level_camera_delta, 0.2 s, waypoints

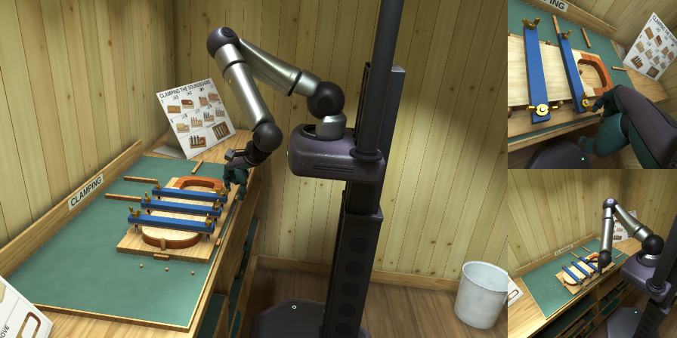R -31 540 1041, 0 100 1, -63 -1 78, 30, tips 15 16 124, 15 79 126, 7 43 74, -10 41 66, -21 40 59. Base. Camera 647, 2 41 91, 100 -5 0

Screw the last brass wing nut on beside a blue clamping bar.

R500501491500500500497t500500500i501493499m500501499r500500500l499500499 B500500500
